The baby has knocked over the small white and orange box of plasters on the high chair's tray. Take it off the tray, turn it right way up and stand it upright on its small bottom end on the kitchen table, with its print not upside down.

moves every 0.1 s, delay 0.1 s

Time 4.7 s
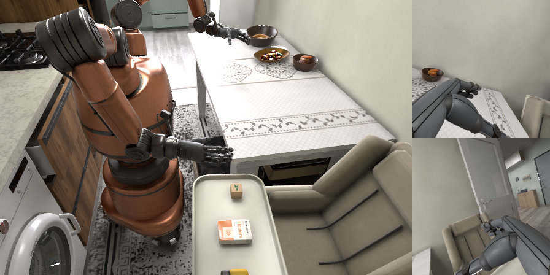C542 R513625380580529553559479422081t513490603i518589604m503590605r489590602e442547367 L543610540539529412408501460081t513510603i518411604m503411605r489410602e470531572

hold
R502496498498498502500
R505490494495496506500
R508484491493494510500
R511480488491493513500
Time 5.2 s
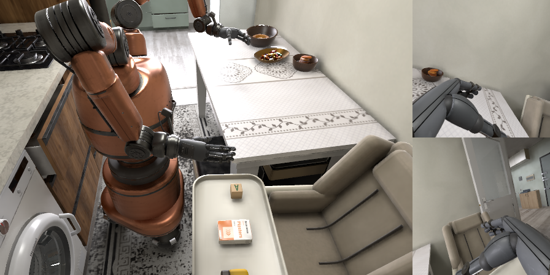C542 R515622378576536554564479426081t513490603i518589604m503590605r489590602e442542369 L543610540539529412408501460081t513510603i518411604m503411605r489410602e470531572

R514478485490493514500
R516477482490494515500
R517479480490495515500
R518482478491497515500
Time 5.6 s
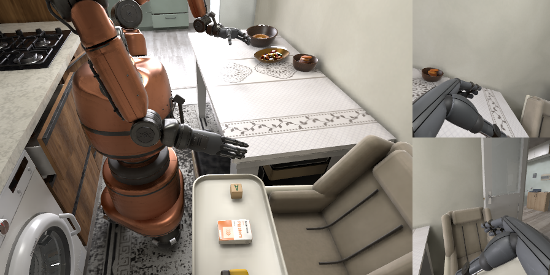C542 R520614371560559554575484436081t513490603i518589604m503590605r489590602e444527379 L543610540539529412408501460081t513510603i518411604m503411605r489410602e470531572

R519491478491499516500
R519503478491500517500
R516514481491501516500
R512522485491503516500
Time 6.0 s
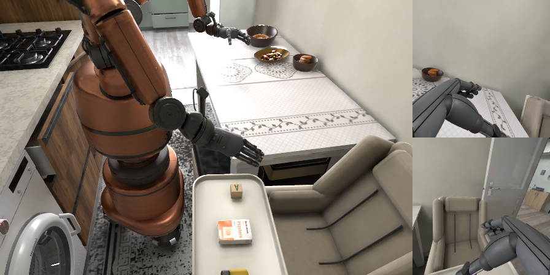C542 R528613361542578546579494439081t513490603i518589604m503590605r489590602e447522385 L543610540539529412408501460081t513510603i518411604m503411605r489410602e470531572

R508527490491505516500
R506530494492506516500
R504529496492506514500
R503527497493507513500e521509502
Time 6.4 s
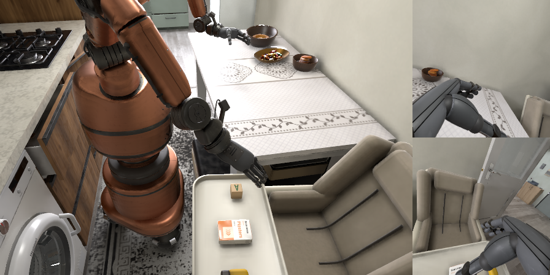C542 R531625357524591533575504433081t513490603i518589604m503590605r489590602e454526384 L543610540539529412408501460081t513510603i518411604m503411605r489410602e470531572

R501526499495507512500e534505514
R502525501495507511500e545504525
R502525500494507511500e549507531
R501526499494508511500e550512534
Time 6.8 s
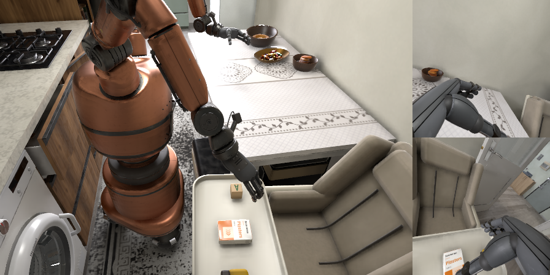C542 R531637356511597523566510426081t513490603i518589604m503590605r489590602e468529389 L543610540539529412408501460081t513510603i518411604m503411605r489410602e470531572

R501528499493510512500e550519537
R501531500492512513500
R501532501492512513500
R501532501493512512500
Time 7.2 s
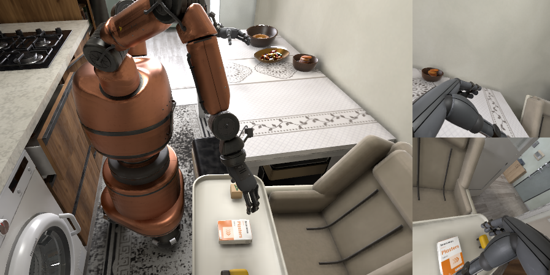C542 R531650355495599512552513415081t513490603i518589604m503590605r489590602e489537404 L543610540539529412408501460081t513510603i518411604m503411605r489410602e470531572

R499533501493513511500
R499534501493514511500
R500533501493514511500
R500532501493514511500e512539503
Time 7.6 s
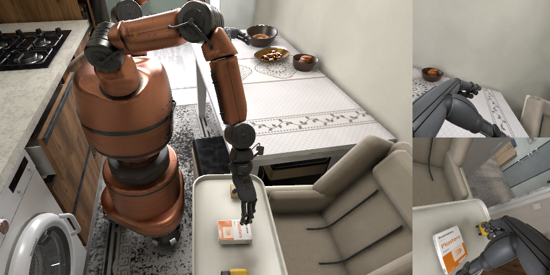C542 R531664356480598504532510406081t513490603i518589604m503590605r489590602e502553414 L543610540539529412408501460081t513510603i518411604m503411605r489410602e470531572

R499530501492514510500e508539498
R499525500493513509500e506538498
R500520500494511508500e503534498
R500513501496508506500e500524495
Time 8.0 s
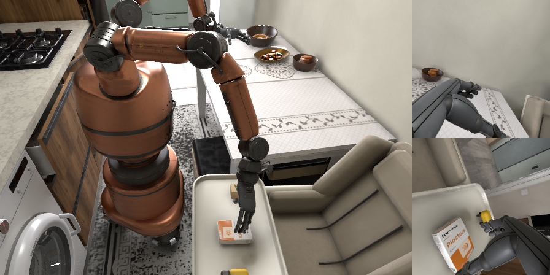C542 R530676356466594499511503401081t513490603i518589604m503590605r489590602e506570415 L543610540539529412408501460081t513510603i518411604m503411605r489410602e470531572

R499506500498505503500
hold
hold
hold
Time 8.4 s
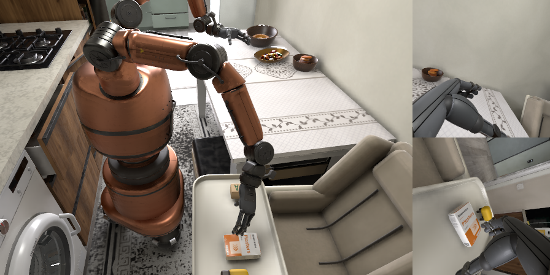C542 R530678356462593498505500400081t513490603i518589604m503590605r489590602e506576414 L543610540539529412408501460081t513510603i518411604m503411605r489410602e470531572

R503502489500499500500
R506506477
R507514472500499500500
R507521474500498500500
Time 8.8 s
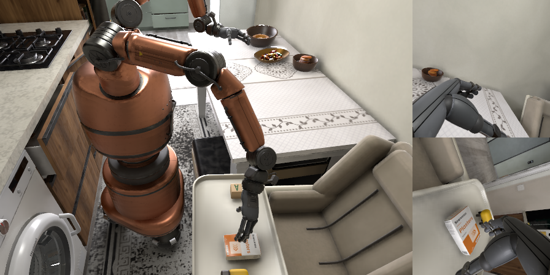C542 R532680349462593498506500400081t513490603i518589604m503590605r489590602e504580410 L543610540539529412408501460081t513510603i518411604m503411605r489410602e470531572

R504523482
R502522491500499499500
R500517497
R500512499
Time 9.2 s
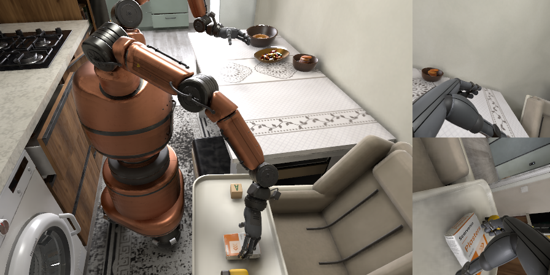C542 R534689343462593497508500400081t513490603i518589604m503590605r489590602e499596404 L543610540539529412408501460081t513510603i518411604m503411605r489410602e470531572

hold
hold
R499500500
hold
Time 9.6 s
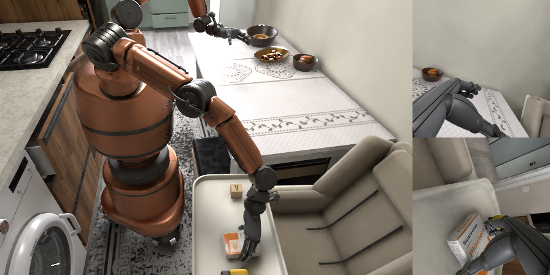C542 R534692343463593497508500400081t513490603i518589604m503590605r489590602e498600403 L543610540539529412408501460081t513510603i518411604m503411605r489410602e470531572

Rt500505501i500495501m500494500r500494500
Rt500512501i500488501m500488500r500488500
Ri500487501m500488500r500488500
Rt500505500i500495500m500495500r500496500
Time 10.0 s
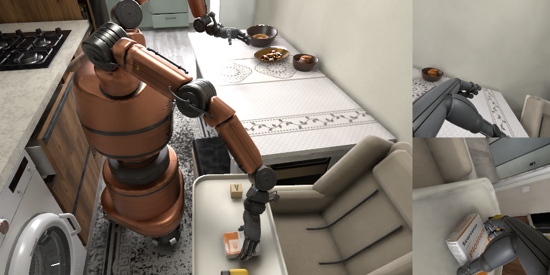C542 R534692343463593497508500400072t513497605i518581605m503582605r490582602e498600403 L543610540539529412408501460081t513510603i518411604m503411605r489410602e470531572

Ri500501500m500501500
Rt500507501i500499500m500501500
Rt500512502i500495501m500498500r500499500
Rt500513501i500493501m500496500
R500499500t499512501i500492501m500495500
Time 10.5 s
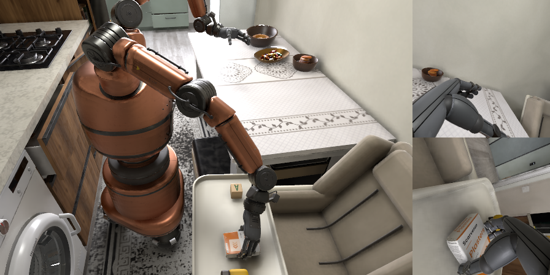C542 R534692343463593497508500400069t513499605i518580605m503581605r489581602e498600403 L543610540539529412408501460081t513510603i518411604m503411605r489410602e470531572

R500496500m500495500r500498500
R501491501501499499500
R501481502502497496500
R501471504504495493500
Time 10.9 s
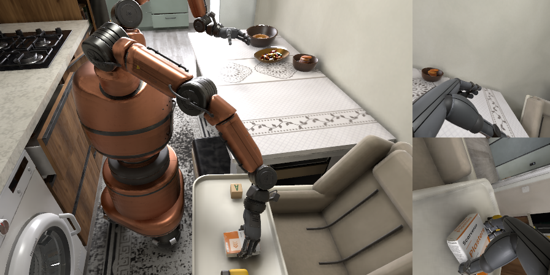C542 R534691343463593497508500400067t513500605i518579605m503580605r489581602e499597403 L543610540539529412408501460081t513510603i518411604m503411605r489410602e470531572

R503460511507494489500
R505454520509492487500
R506454529510491486500
R507459535510492486500
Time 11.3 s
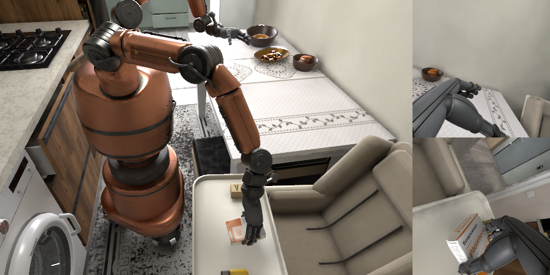C542 R536675348478597503519508402067t513500605i518579605m503580605r489580602e501570404 L543610540539529412408501460081t513510603i518411604m503411605r489410602e470531572

R508465539510492486500
R510469541510491487500
R511474544510491487500
R512477546510492486500
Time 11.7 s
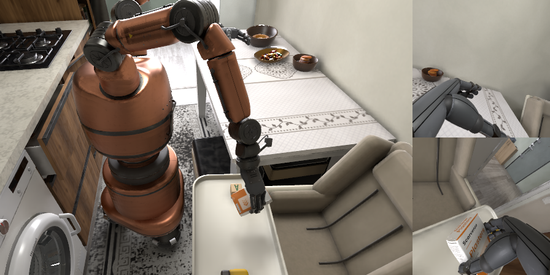C542 R540659364497599517534517407067t513500605i518579605m503580605r489581602e497547409 L543610540539529412408501460081t513510603i518411604m503411605r489410602e470531572

R512481548510492486500e498479524
R513484549510491486500
R513487548510491486500
R513489549510492486500
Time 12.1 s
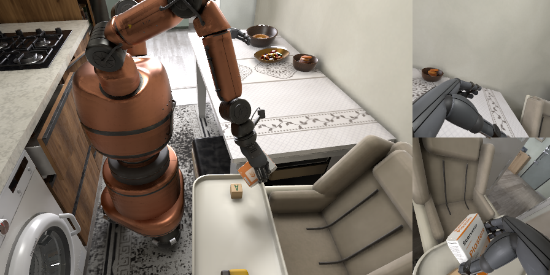C542 R546650386514594532549521416067t513500605i518579605m503580605r489581602e496537419 L543610540539529412408501460081t513510603i518411604m503411605r489410602e470531572

R514491550510492486500e502497517
R514493551510491486500e503500514
R514496551510491486500e505505513
R514498550510492486500e507509512
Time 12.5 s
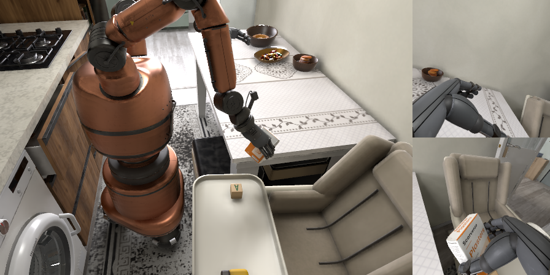C542 R553646408528583548564521426067t513500605i518579605m503580605r489581602e497536427 L543610540539529412408501460081t513510603i518411604m503411605r489410602e470531572

R515500551510492486500e509513511
R515501550509491486500
R514504550509491485500
R514507550510492485500
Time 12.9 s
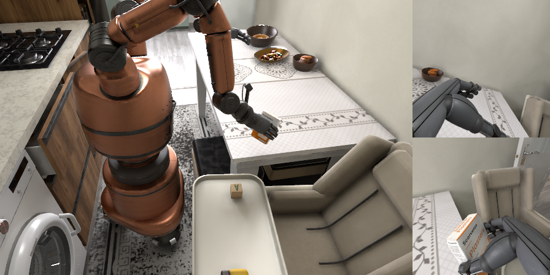C542 R559645431537568563577516438067t513500605i518579605m503580605r489581602e501541433 L543610540539529412408501460081t513510603i518411604m503411605r489410602e470531572

R515511550510492486500
R515515548510492486500
R513519542509493487500
R510522533507494490500
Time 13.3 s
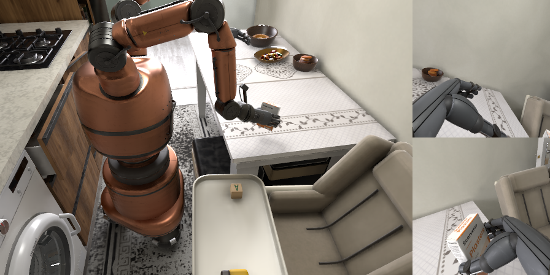C542 R565649450540552576586508449067t513500605i518579605m503580605r489581602e507555439 L543610540539529412408501460081t513510603i518411604m503411605r489410602e470531572

R506521521505496493500
R503518511503497495500r501497500
R501510504
R500503501
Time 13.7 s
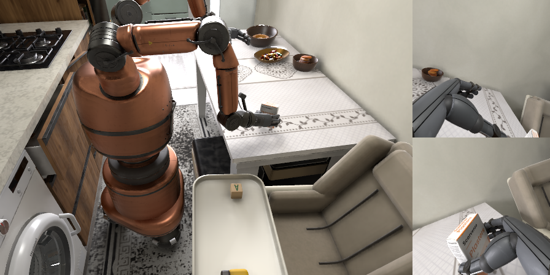C542 R569658464540538584590500457067t513500605i518579605m503580605r489580602e510570441 L543610540539529412408501460081t513510603i518411604m503411605r489410602e470531572

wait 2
R499500499
R499502499
R500504500
R500505500
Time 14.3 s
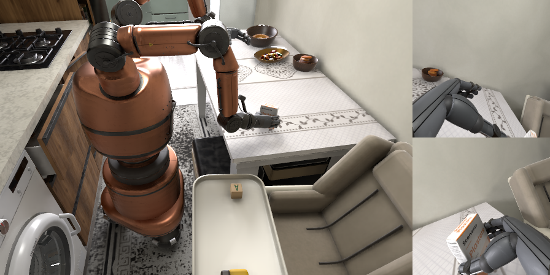C542 R569660464539538584591500458067t513500605i518579605m503580605r490580602e510572441 L543610540539529412408501460081t513510603i518411604m503411605r489410602e470531572

R500505500
R500505500
R500505500
R500506500
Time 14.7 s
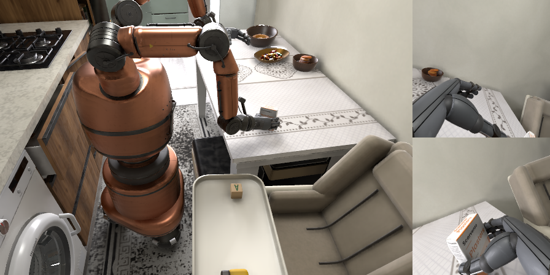C542 R569662464539538584591500458067t513500605i518579605m503580605r490580602e510574441 L543610540539529412408501460081t513510603i518411604m503411605r489410602e470531572

R500506500
R500505500
R499505500
R499505500
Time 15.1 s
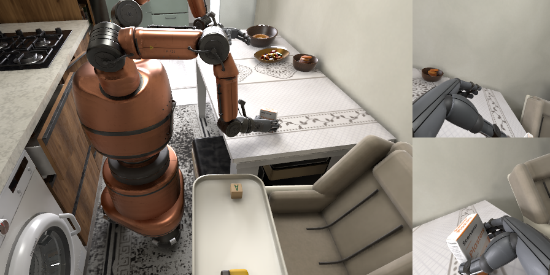C542 R569665464539538584591500458067t513500605i518579605m503580605r490580602e510577441 L543610540539529412408501460081t513510603i518411604m503411605r489410602e470531572

R500499500
hold
hold
R499500500
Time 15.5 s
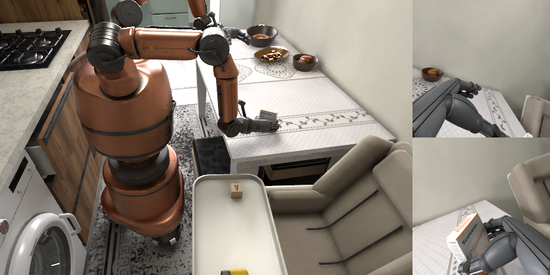C542 R569665464539538584591500458067t513500605i518579605m503580605r490580602e510577441 L543610540539529412408501460081t513510603i518411604m503411605r489410602e470531572

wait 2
Rt500511501r499497501
Rt500508501i499497500m500497500
Rt498496500i499509497m500505499r499502500
Rt499483495i500520492m500518494r500511497
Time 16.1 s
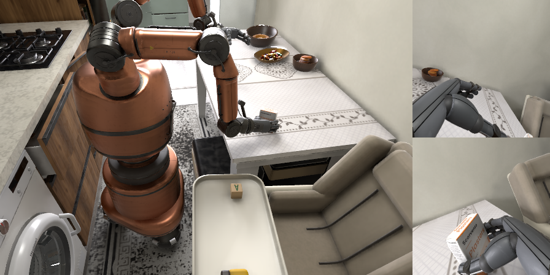C542 R569665464539538584591500458068t513499605i518579605m503580605r489580602e510577441 L543610540539529412408501460081t513510603i518411604m503411605r489410602e470531572

Rt502475489i501529486m500527488r500521492
Rt500475485r501525489
Ri500512492
Rt499493494i500504496m500507495
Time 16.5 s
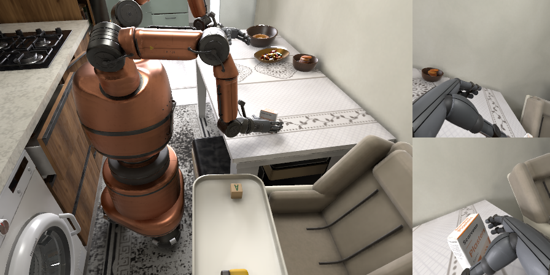C542 R569665464539538584591500458081t514476596i518606594m503604596r489599596e510577441 L543610540539529412408501460081t513510603i518411604m503411605r489410602e470531572

Rt500497497i500502498r500506495
hold
R497496494
R493492485
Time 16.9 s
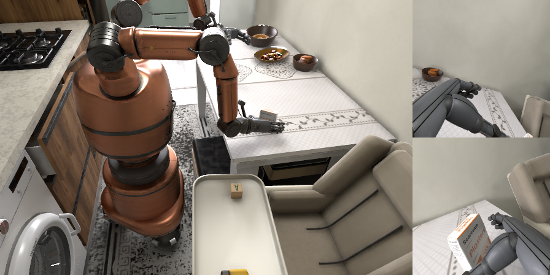C542 R569665464539538584591500458081t513469589i518610590m503610591r490610589e510577441 L543610540539529412408501460081t513510603i518411604m503411605r489410602e470531572

R489486476
R486480470
R485474470
R486470472
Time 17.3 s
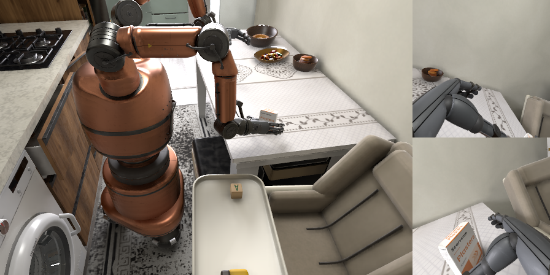C542 R565659455540538584590500457081t513469589i518610590m503611591r490611588e510571435 L543610540539529412408501460081t513510603i518411604m503411605r489410602e470531572

R488469476
R490470480
R494480489
R498492496
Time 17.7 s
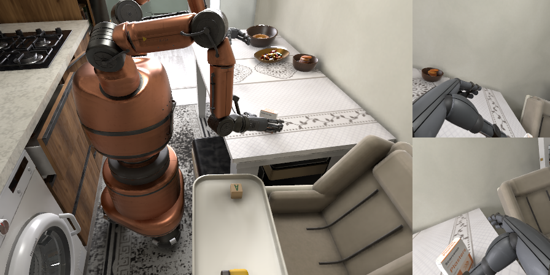C542 R559647444540538584590500457081t513469589i518610590m503611591r490611588e507558429 L543610540539529412408501460081t513510603i518411604m503411605r489410602e470531572

hold
hold
hold
hold
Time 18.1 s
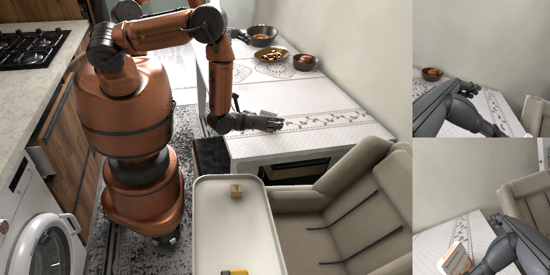C542 R559645443540538584590500457081t513469589i518610590m503611591r490611588e506557428 L543610540539529412408501460081t513510603i518411604m503411605r489410602e470531572

hold
hold
hold
hold
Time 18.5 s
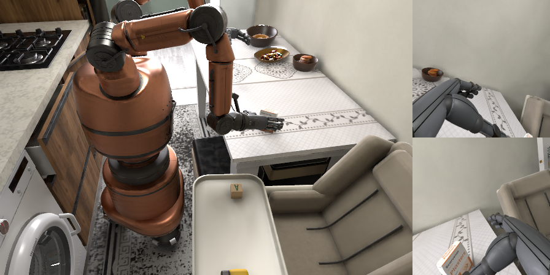C542 R559645443540538584590500457081t513469589i518610590m503611591r490611588e506557428 L543610540539529412408501460081t513510603i518411604m503411605r489410602e470531572

hold
hold
hold
hold
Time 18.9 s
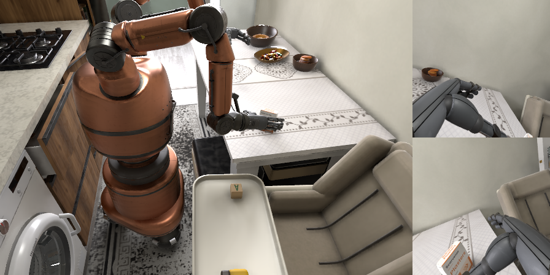C542 R559645443540538584590500457081t513469589i518610590m503611591r490611588e506557428 L543610540539529412408501460081t513510603i518411604m503411605r489410602e470531572

done
